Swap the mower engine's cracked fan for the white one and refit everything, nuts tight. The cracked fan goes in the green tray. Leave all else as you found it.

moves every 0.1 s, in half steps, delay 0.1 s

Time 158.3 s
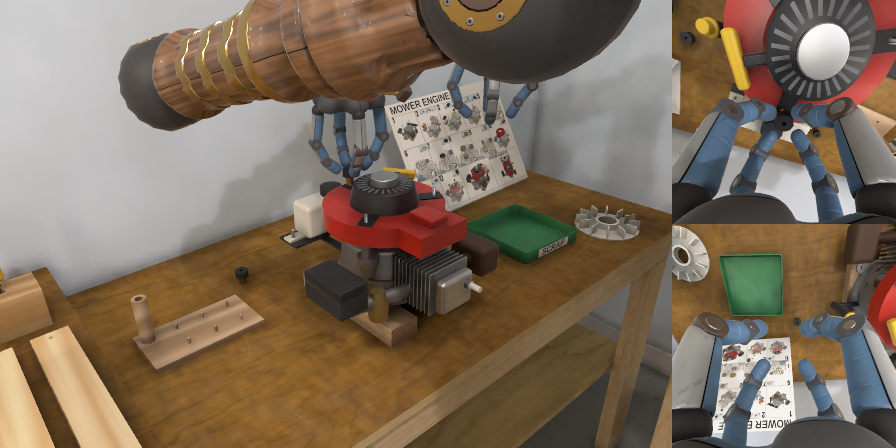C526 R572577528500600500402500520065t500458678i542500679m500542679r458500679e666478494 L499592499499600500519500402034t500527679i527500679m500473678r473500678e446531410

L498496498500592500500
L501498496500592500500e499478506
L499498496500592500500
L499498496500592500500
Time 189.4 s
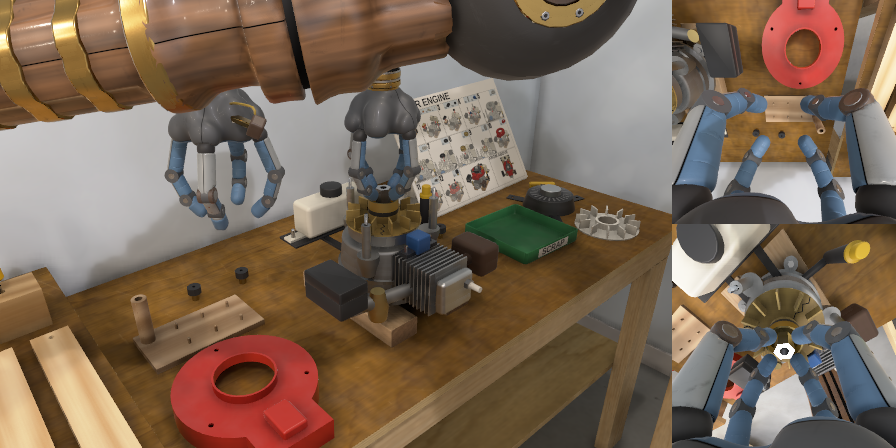C526 R514597480500600500563500423034t500473678i528500678m500527678r472500678e610491501 L453583436500600500488500401065t500542679i543500679m500457679r458500679e412516340

R504498501500590500500
R502498498500590500500e492498498
R502500498500590500500
R502498498500588500500e494498499
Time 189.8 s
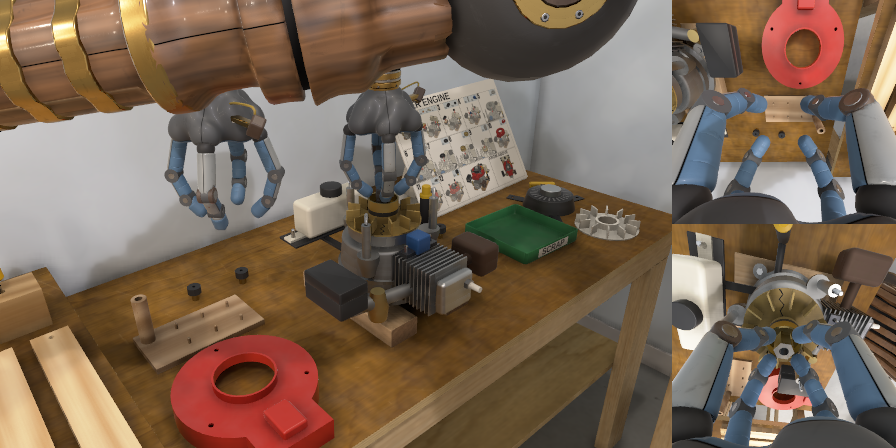C526 R514597480500600500498500400036t500472679i529500679m500528678r471500679e610490501 L453583436500600500488500401065t500542679i543500679m500457679r458500679e412516340

R502498498500588500500
R502498498500590500500
R504500501500590500500e496498499
R504498501500590500500
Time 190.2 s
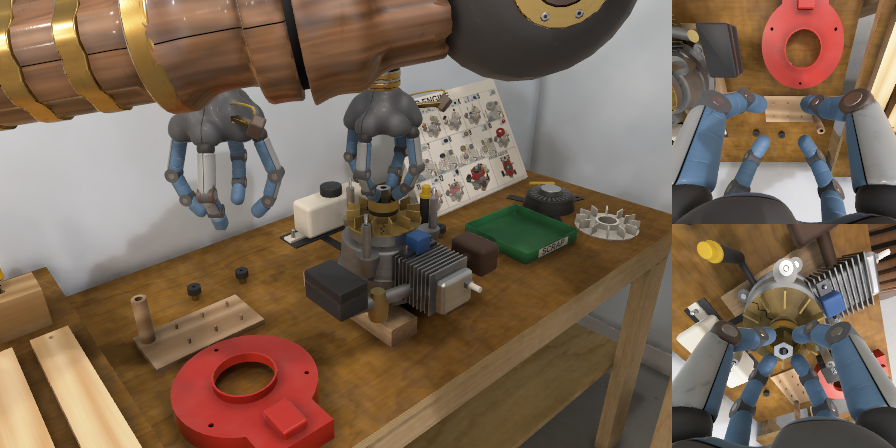C526 R514597480500600500435500424036t500472679i529500679m500528678r471500679e610490501 L453583436500600500488500401065t500542679i543500679m500457679r458500679e412516340

R502498498500590500500
R502498498500590500500e492498498
R502498500500590500500
R502498500500590500500e496498499
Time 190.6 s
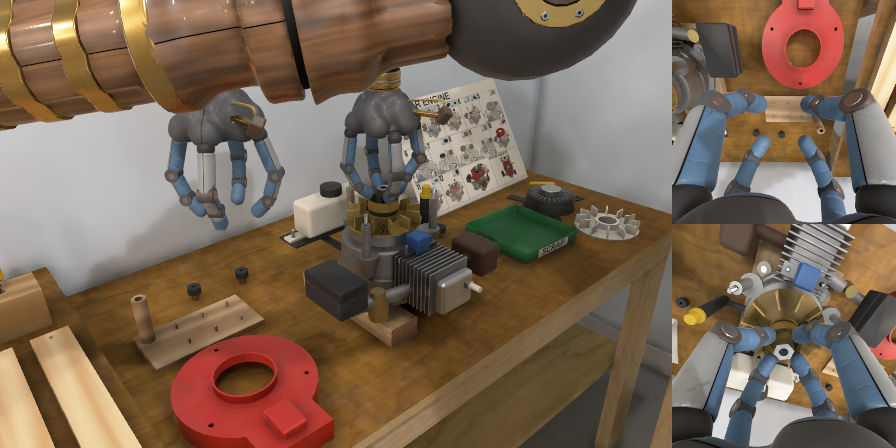C526 R514597480500600500401500484036t500472679i529500679m500528678r471500679e609489500 L453583436500600500488500401065t500542679i543500679m500457679r458500679e412516340

R504500499500590500500
R504498499500588500500e496498499
R504498499500588500500
R502498498500590500500e494498499
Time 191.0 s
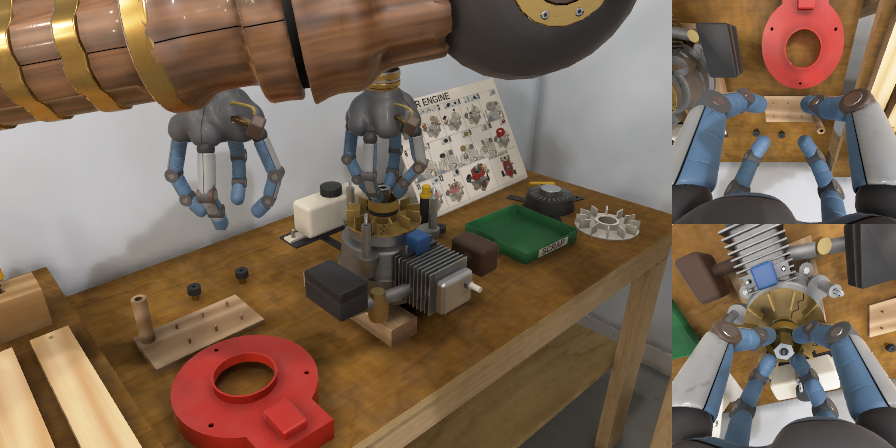C526 R514597481500600500414501550036t500472679i529500679m500528678r471500679e609488500 L453583436500600500488500401065t500542679i543500679m500457679r458500679e412516340

R502500498500590500500
R502498498502590500500e496498499
R502498498502590502500e498498500
R502498498500590502500e498498500
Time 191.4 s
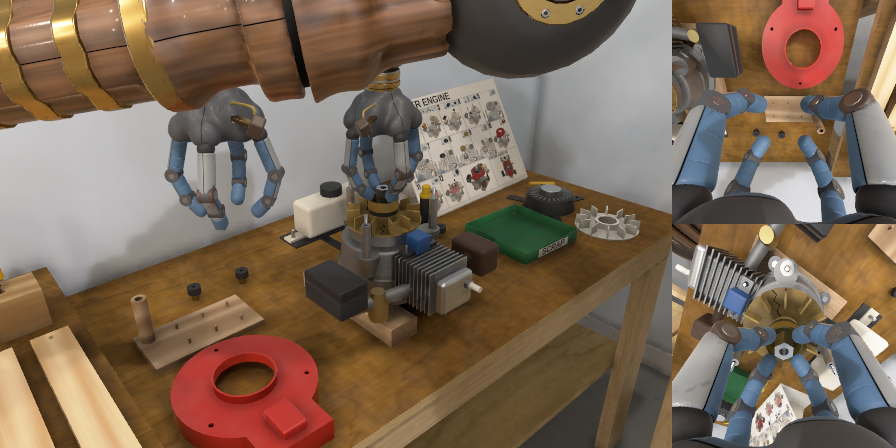C526 R514597481501600500466500594036t500472679i529500679m500528678r471500679e608487500 L453583436500600500488500401065t500542679i543500679m500457679r458500679e412516340

R504498499500590500500
R502498498500590500500e494498499
R502500498500590500500e492496498
R502498500500568500500t500506500i494500500m500496501r505500501
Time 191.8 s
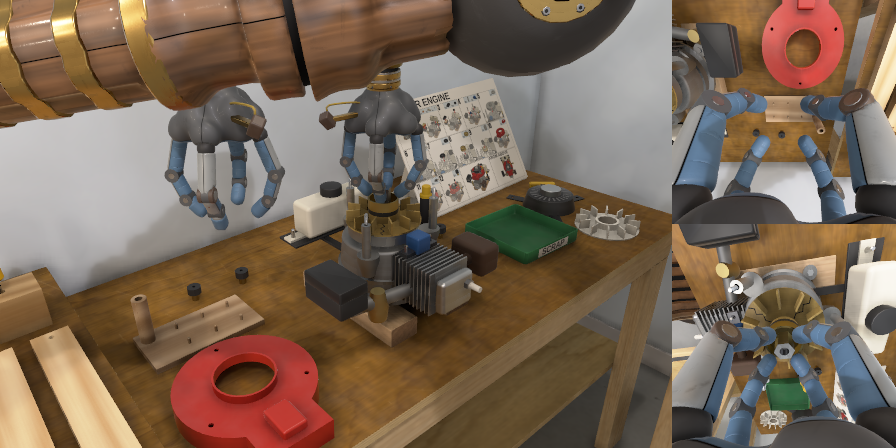C526 R514597480500600500535500594036t500472679i529500679m500528678r471500679e608485500 L453583436500600500488500401065t500542679i543500679m500457679r458500679e412516340

Rt500512500i489500500m500490501r511500501
R504498499t500512500i487500500m500488500r512500500
Rt500504498i493500497m500494497r507500497
R504500499500478500500t500510492i485500489m500484489r516500489e498504500
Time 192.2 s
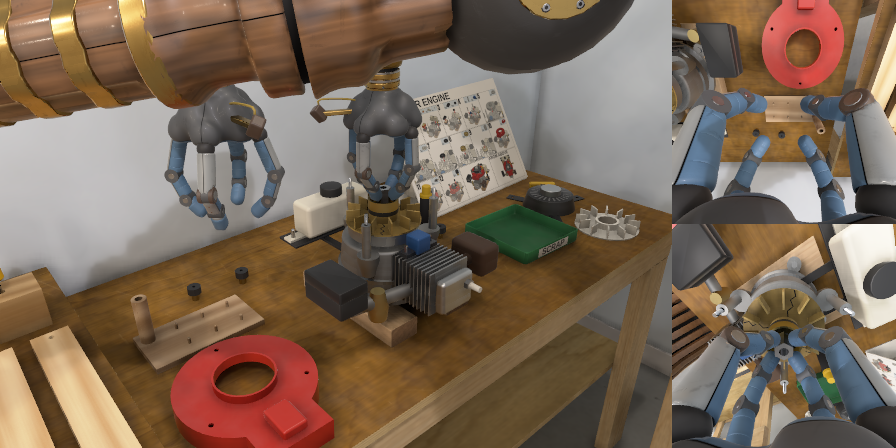C526 R514597480500600500561500579021t500480680i521500680m500521680r479500680e608485500 L453583436500600500488500401065t500542679i543500679m500457679r458500679e412516340

R504500499500442500500t500520486i473500480m500472480r528500480
R502496498500418500500t500524484i466501476m501466476r534500476e498506500
R502494498500410500500
R504494499500410500500r533499477e502510502
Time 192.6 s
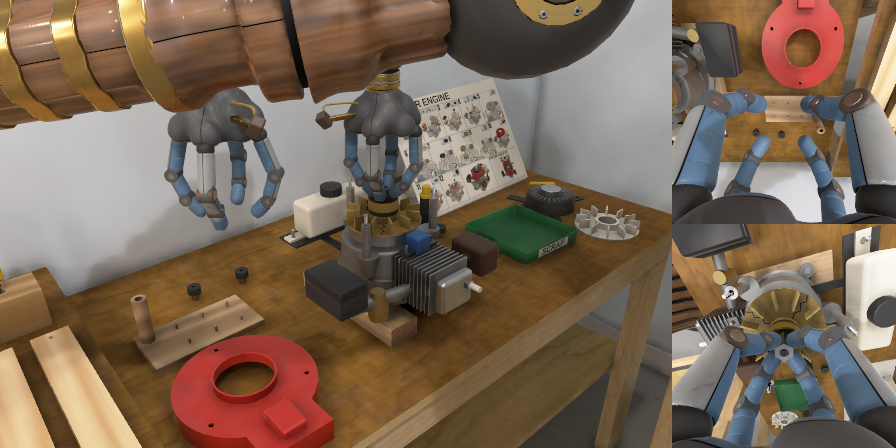C526 R514598480500600500527500596018t500481678i519499677m499519677r481501678e608485500 L453583436500600500488500401065t500542679i543500679m500457679r458500679e412516340

R504494501500410502500t500523485e503510503
R502494500500410502500r533498477
R502494498500410500500e496506499
R502494498500410500500
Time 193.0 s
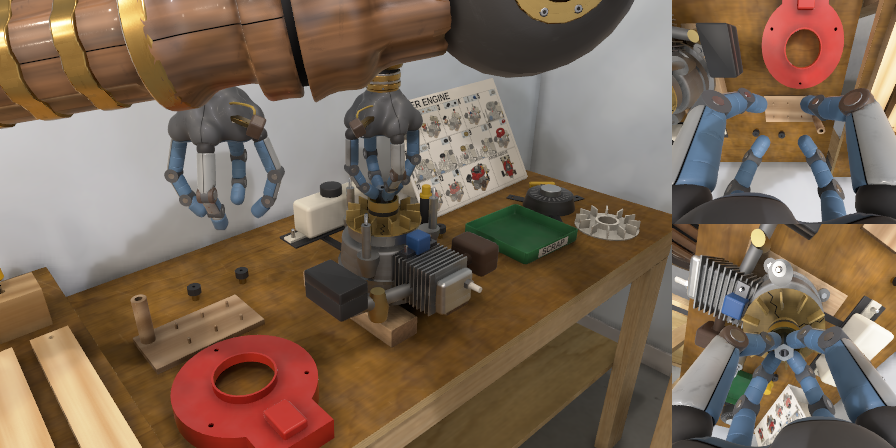C526 R514598480500600500459500591018t500481677i519499677m499519677r481501678e609488500 L453583436500600500488500401065t500542679i543500679m500457679r458500679e412516340

R502494498500410500500e502508502
R502494500500410500500
R502494500500410500500e496502499
R502494498500410502500
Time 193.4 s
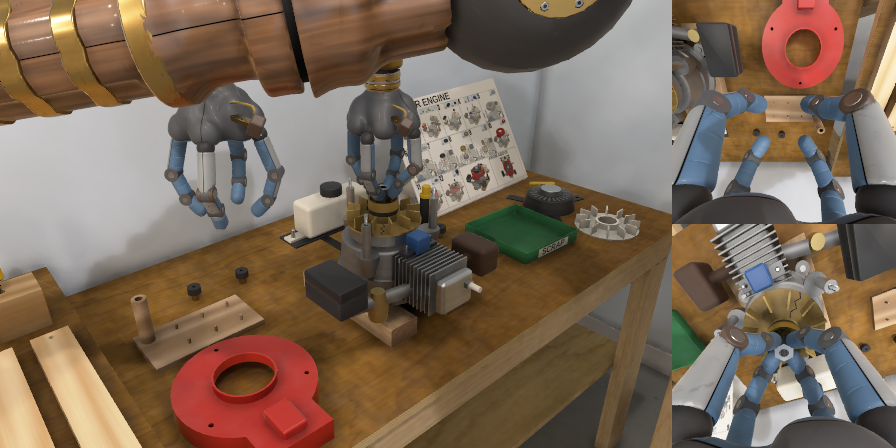C526 R514598480501600500410501544018t500481678i519499677m499519677r481501678e609489501 L453583436500600500487500401065t500542679i543500679m500457679r458500679e412516340

R502494498500410502500e502504500
R502494500500410500500
R502494498502410500500r533497476
R502494498500410500500e500504500
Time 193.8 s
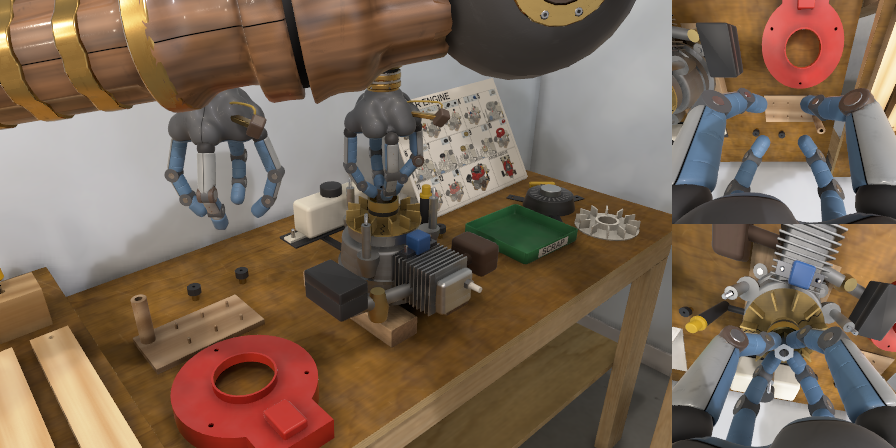C526 R514598480500600500403500476018t500481678i519499677m499519677r481501678e609489501 L453583436500600500487500401065t500542679i543500679m500457679r458500679e412516340

R502494498500410500500
R502494498500410500500e498506502
R502494498500410500500
R502494498500412500500e496504499
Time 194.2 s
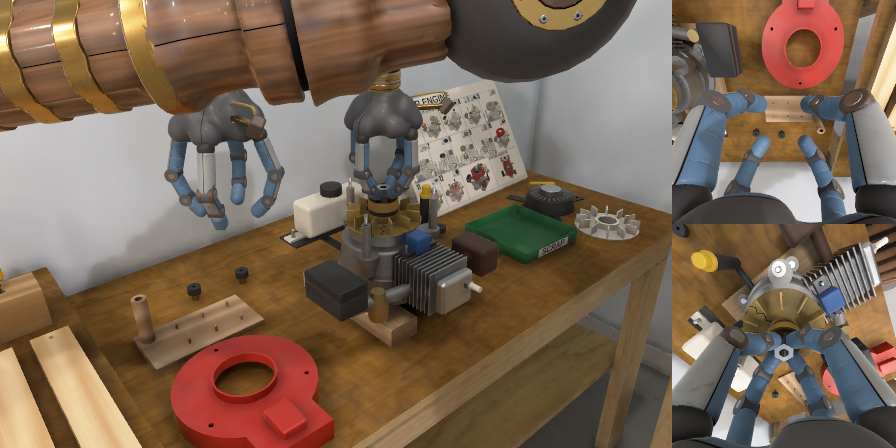C526 R514597481500600500441500419018t500481678i519499677m499519677r481500678e610490501 L453583436500600500487500401065t500542679i543500679m500457679r458500679e412516340

R502494498500410500500
R502494498500410500500e500502500
R502494498500410502500
R502494498500410502500t500524484i468502477m502467477r533496477e500502500
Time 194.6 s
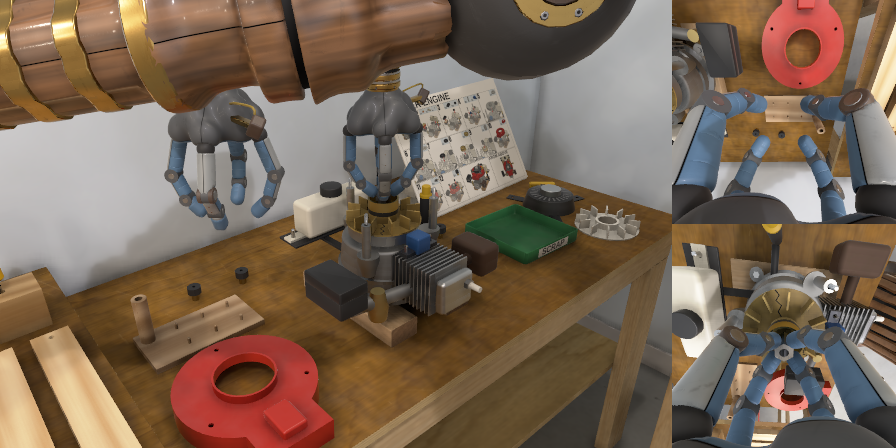C526 R514597481500600500506500400018t500481678i519499677m499519677r481500678e610491501 L453583436500600500488500401065t500542679i543500679m500457679r458500679e412516340

R502494498500410500500
R502494498500410500500e496504499
R502494498500410500500
R502494498500410500500e496504499
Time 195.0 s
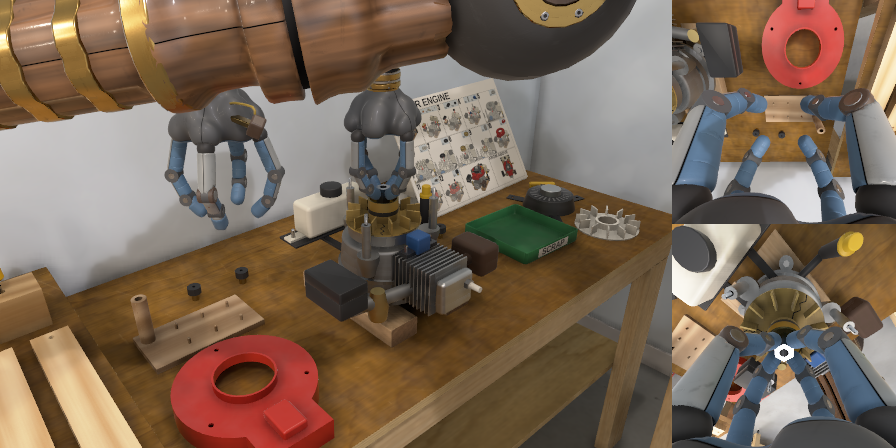C526 R514597481500600500569500428018t500481677i519499677m499519677r481500678e610491501 L453583436500600500488500401065t500542679i543500679m500457679r458500679e412516340

R502494498500410500500
R504494499500432500500
R504494499500468502500
hold
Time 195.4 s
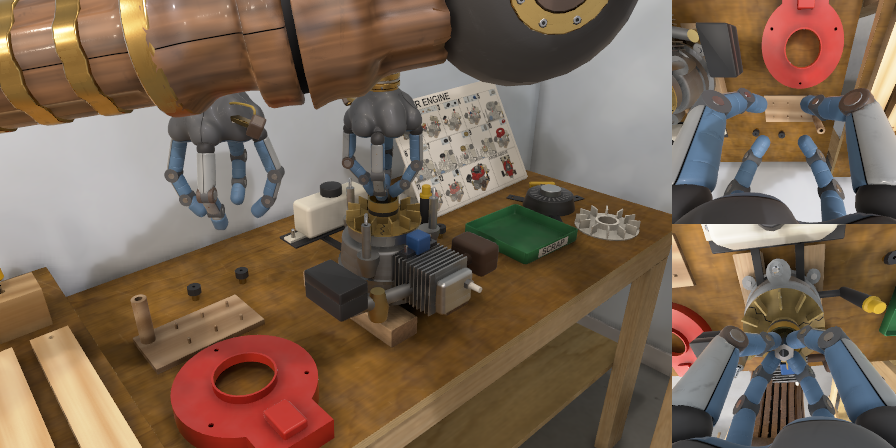C526 R514597481500600500598500482018t500481677i519499677m499519677r481500678e610493501 L453583436500600500488500401065t500542679i543500679m500457679r458500679e412517340

hold
Rt500518489i475502484m502475484r525497484
R502492498500502500500t500506496i491501495m501491495r509499495
Rt500499500i501500500m500501500r499500500
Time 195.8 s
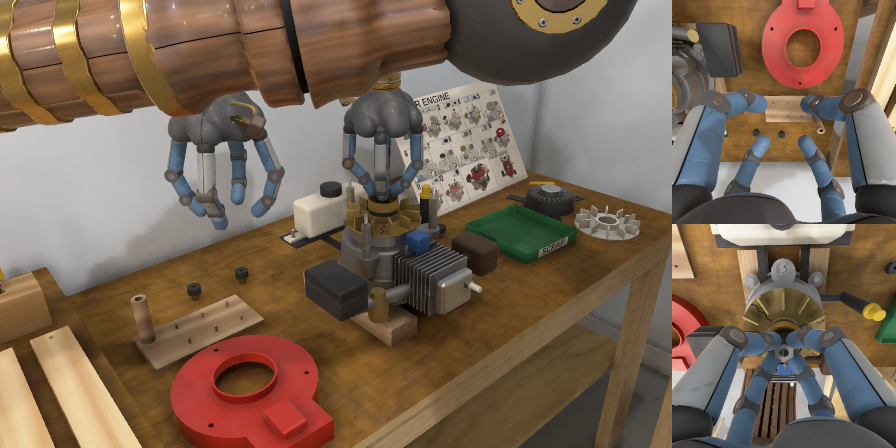C526 R514597481500600500599500486018t500481678i519499677m499519677r481500678e611493501 L453583436500600500488500401065t500542679i543500679m500457679r458500679e412517340

R502494498502508500500t500499500i501500500m500501500r499500500
R502494498502540500500t500499500i501500500m500501500r499500500
R504496499500574500500t500498499i501500499m500501499r499499499e494500499
R504500499500588500500t500495499i504501499m500505499r495499499
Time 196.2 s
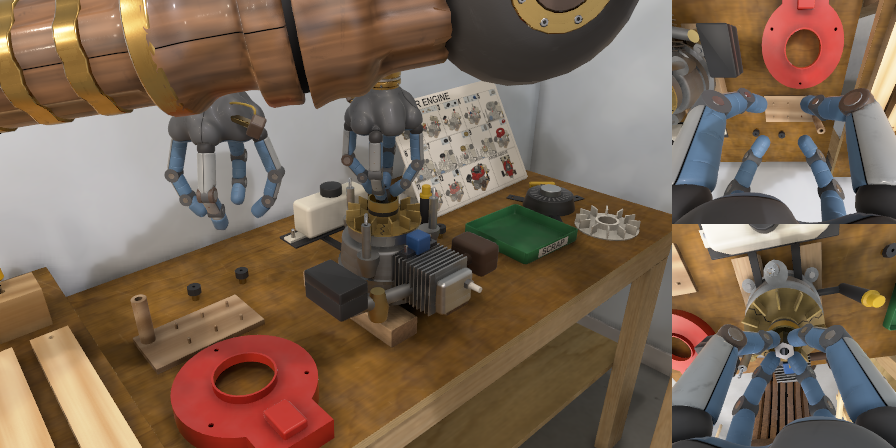C526 R514596480500600500593500464023t500479678i522498678m499522678r478501679e611493501 L453583436500600500487500401065t500542679i543500679m500457679r458500679e412517340

R502500498500590500500t500495501i506502500m500506501r494499500e494498499
R502500498500590500500t500495502
R502498498500590500500t500497501m501503501e494500499
R504498499500590500500i501500501
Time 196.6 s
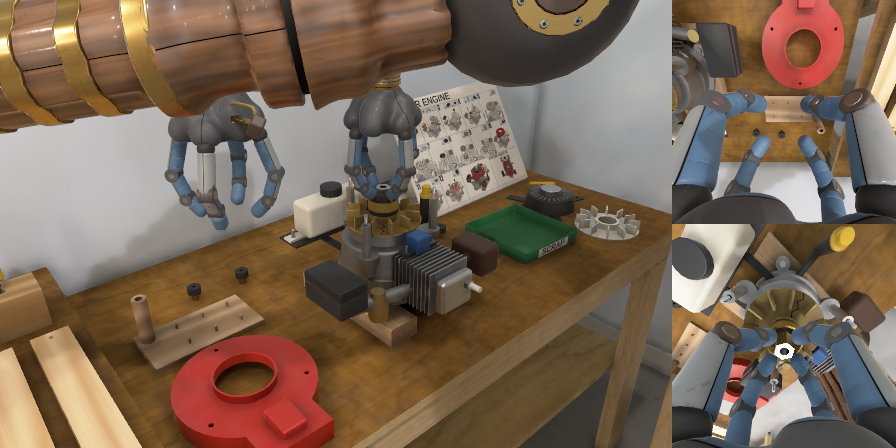C526 R514597480500600500549500413034t500473679i528500678m499527678r472500678e610492501 L453583436500600500488500401065t500542679i543500679m500457679r458500679e412517341

R504498499500590500500e496498499
R502500498500590500500
R502500498500590500500e496500499
R502498498500588502500
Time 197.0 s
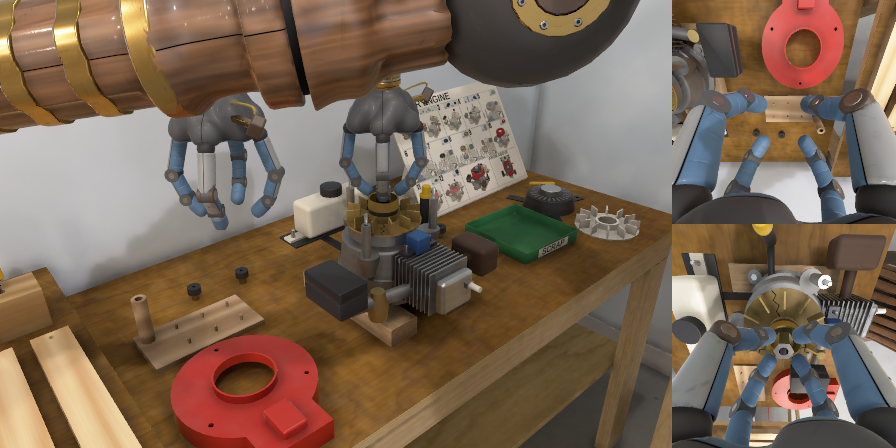C526 R514597480500600500481500402036t500472678i528500679m500528678r472500678e610491501 L453583436500600500487500401065t500542679i543500679m500457679r458500679e412517340

R502498500500588500500e496498499
R504498501500590500500
R502498498500590500500e494498499
R502498498500590500500
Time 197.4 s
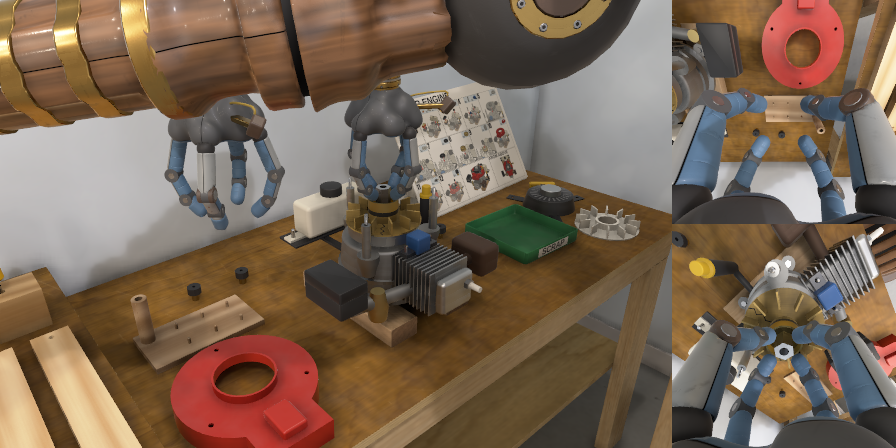C526 R514597480500600500423500436036t500472678i528500679m500528678r472500678e610490501 L453583436500600500487500401065t500542679i543500679m500457679r458500679e412517341

R502498500500590500500e494498499
R502498498500590500500
R502498498500590500500e494496499
R504500499500590502500
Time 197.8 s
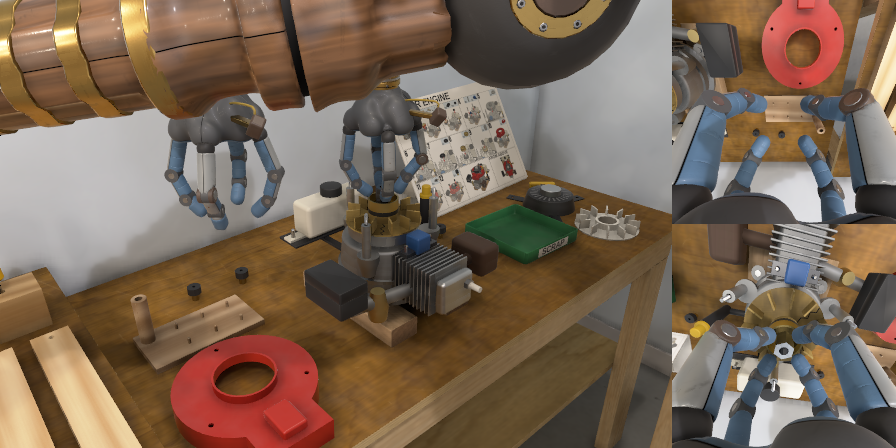C526 R514597480500600500400500501036t500472678i528500679m500528678r472500678e609489500 L453583436500600500488500401065t500542679i543500679m500457679r458500679e412517341

R504498501500590502500e498498500
R504500499500590500500
R502498498500588500500e492498498
R502498498500588500500
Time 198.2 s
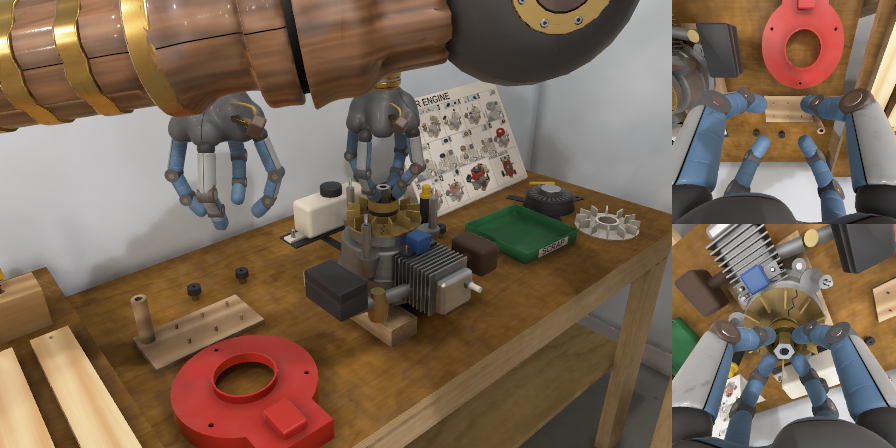C526 R514597480500600500424500565036t500472678i528500679m500528678r472500678e609487500 L453583436500600500488500401065t500542679i543500679m500457679r458500679e412517340

R502498498500590500500e494498499
R502498498500590500500
R504498501500590500500e498498500
R504498501500590502500e495492497
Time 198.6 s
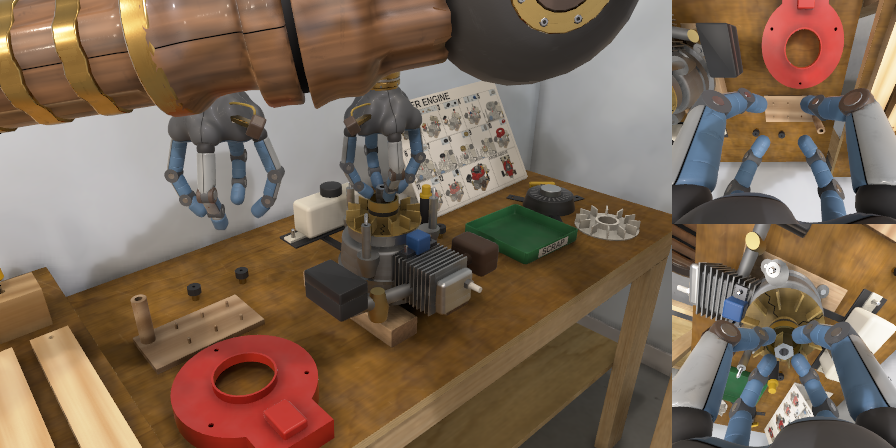C526 R514597480501600500483500599036t500472678i528500679m500528678r472500678e608486500 L453583436500600500488500401065t500542679i543500679m500457679r458500679e412517340

R502498498502590502500
R503498497500590500500e492498498
R502498498500582500500t500502500i497500500m500498500r502500500
R502500500500550500500t500508500i491500500m500492500r507500500
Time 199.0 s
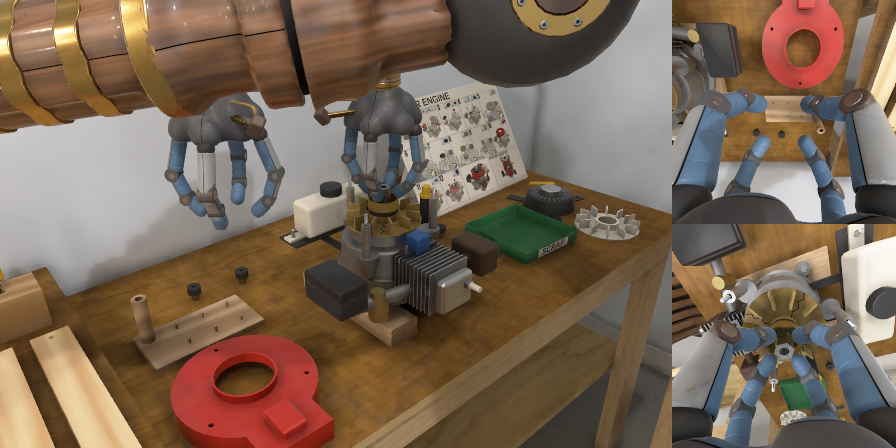C526 R514597480500600500550500587036t500472678i528500679m500528678r472500678e608484499 L453583436500600500487500401065t500542679i543500679m500457679r458500679e412517340

Rt500511501i488500500m500489501r511500501
Rt500510500i492500499m500489500r511500500
R504498499500492500500t500499500i494500500m500494500r506500500
R504498499500460500500t500506496i490500495m500490494r509500495e496502499
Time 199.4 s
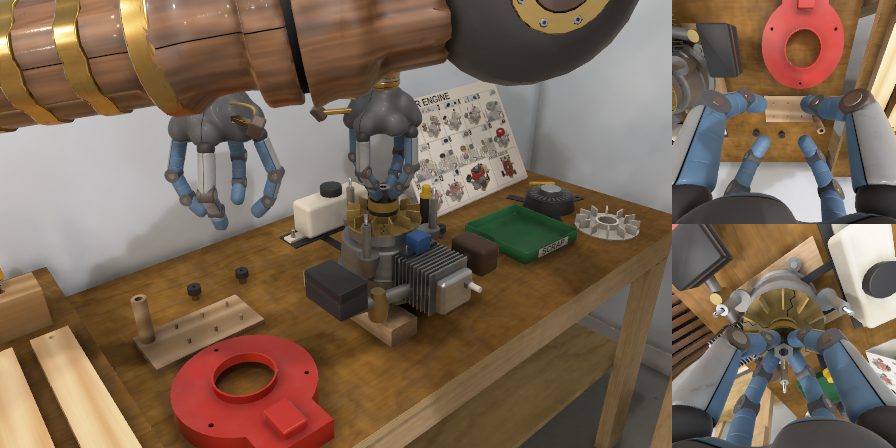C526 R514597481500600500561500579021t500480680i520500680m500521681r479500681e607484499 L453583436500600500488500401065t500542679i543500679m500457679r458500679e412517340

R504500499500426500500t500517490i476500486m500477485r522500486
R503500497500412500500t500526484i465500475m500466475r533500476e500512502
R504498499500410500500t500528482i462500472m501463473r536500473
R504496499500408500500m501463473e502512502
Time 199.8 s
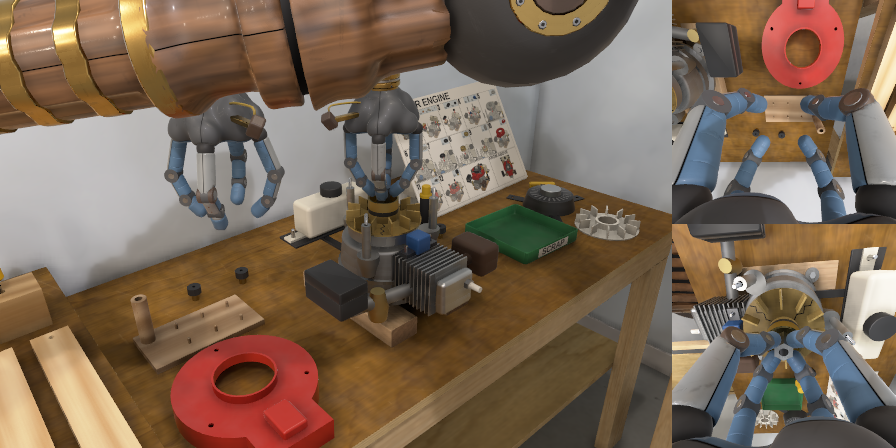C526 R514597481500600500511500599019t500481679i518499679m499519679r481501679e608485499 L453583436500600500488500401065t500542679i543500679m500457679r458500679e412517340

R504496499500410500500t500526483r535499474
R504496499500410500500i463501472r535498474e502512502
R504496499500410500500e502510502
R502496498500410500500e496506499
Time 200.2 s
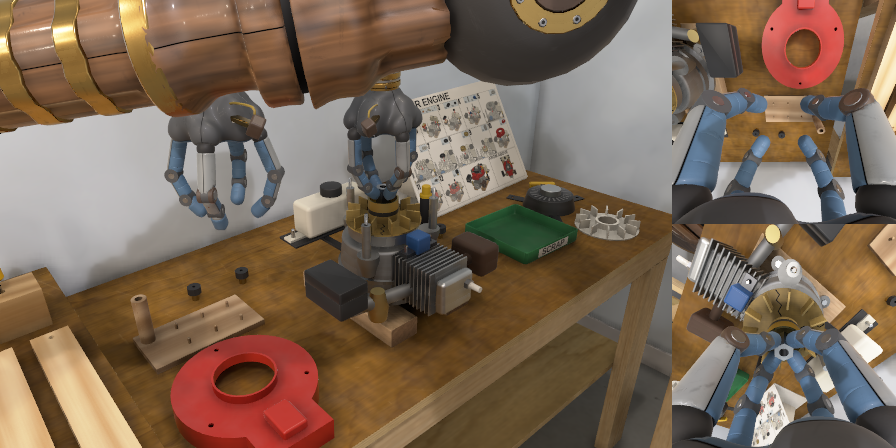C526 R514597480500600500444500583018t500481678i518499679m499519679r481501679e609487500 L453583436500600500488500401065t500542679i543500679m500457679r458500679e412517340

R504496501500410500500
R504496501500410500500e500512502
R504496501500410500500
R502496500500410500500e496504499
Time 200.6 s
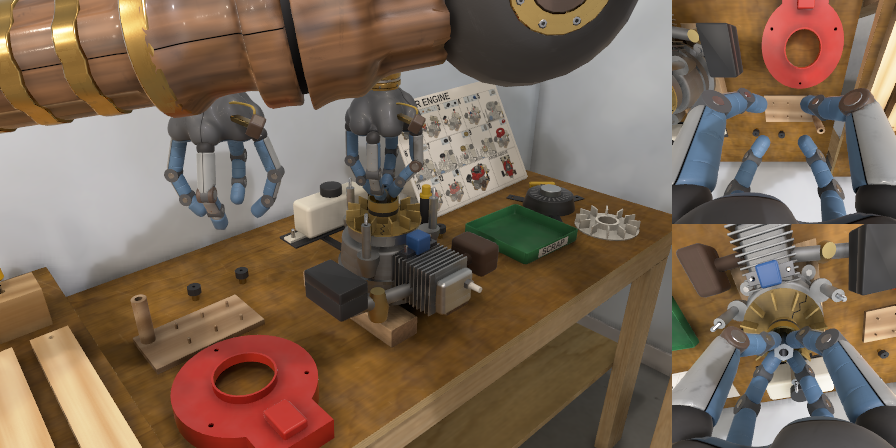C526 R514597480500600500404500527018t500481678i518499679m499519679r481501679e609489500 L453583436500600500488500401065t500542679i543500679m500457679r458500679e412517340

R502496500500410500500
R502496498502410500500e500510502
R502496500500410500500m502463473r535497474e498508502
R502496500500410500500
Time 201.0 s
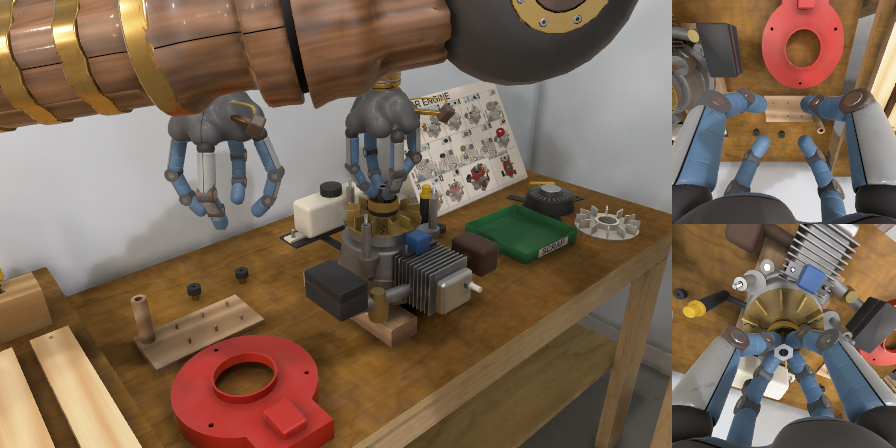C526 R514597480500600500409500459018t500481678i518499679m499519679r481501679e610490501 L453583436500600500487500401065t500542679i543500679m500457679r458500679e412516340

R502496498500412500500e498506500
R502496498502410500500
R502496498502410500500e496502499
R502496500500410500500
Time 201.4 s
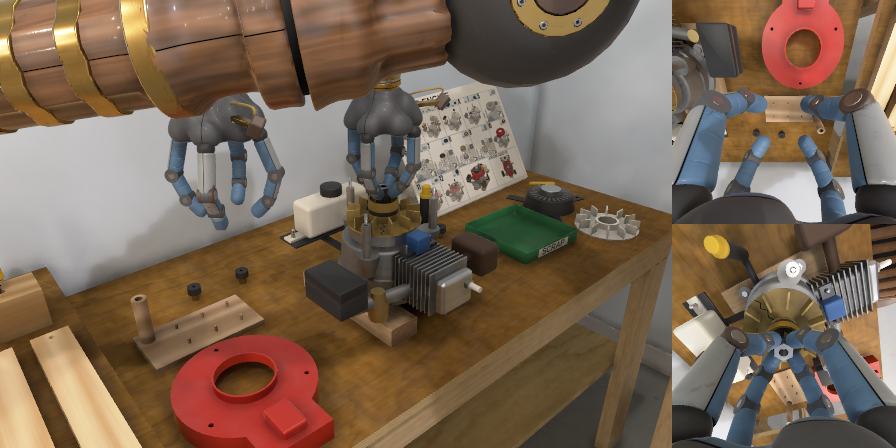C526 R514597480500600500456500410018t500481678i518499679m499519679r481501679e610491501 L453583436500600500487500401065t500542679i543500679m500457679r458500679e412517340

R502496500500410500500e500504500
R502496498500410502500
R502496498500410500500i463502473m503463473r535496474e498508502
R502496498500410500500
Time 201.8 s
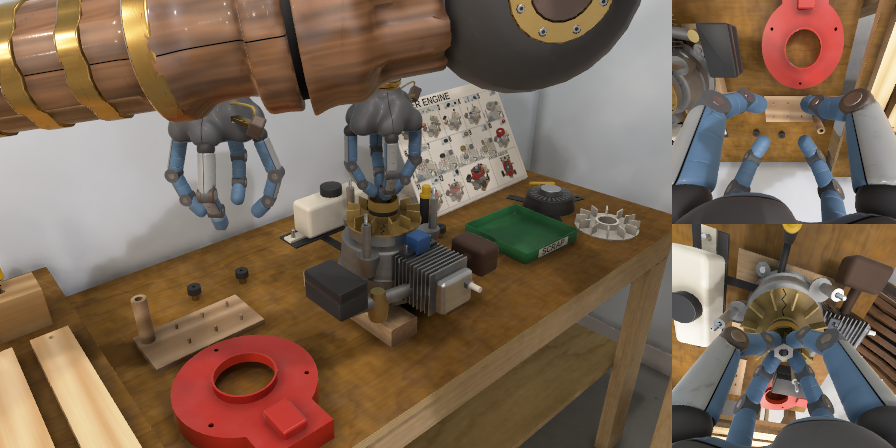C526 R514597481500600500524500403018t500481678i518499679m499519679r481501679e611492501 L453583436500600500487500401065t500542679i543500679m500457679r458500679e412517341

R502496498500410500500e496504499
R502496498500410500500
R502496498500410500500e500502500
R502496498500410502500
